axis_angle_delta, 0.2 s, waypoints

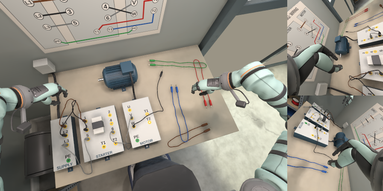R 458 -220 245, 0 0 -100, 48 88 0, 10, tips 12 23 105, 13 55 105, 5 37 63. L 548 298 297, 0 0 -100, -62 79 0, 10, tips 13 -23 104, 13 -55 106, 6 -37 62. Base. Camera 331 86 781, 30 -14 -94, -27 -96 6

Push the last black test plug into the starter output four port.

right position: 0.1 0.0 0.0; rotation: -0.01 -1.00 0.00 0.2; gripper: 1.0; thumb: 0.0 0.0 0.0; index: -0.1 0.0 0.0; middle: 0.0 0.0 -0.1
left position: 0.2 0.0 0.1; rotation: 0.66 0.25 0.71 0.2; gripper: 1.0; thumb: 0.0 0.0 0.0; index: 0.0 0.0 0.0; middle: 0.0 0.0 0.0
base: 0.0 0.0 0.0
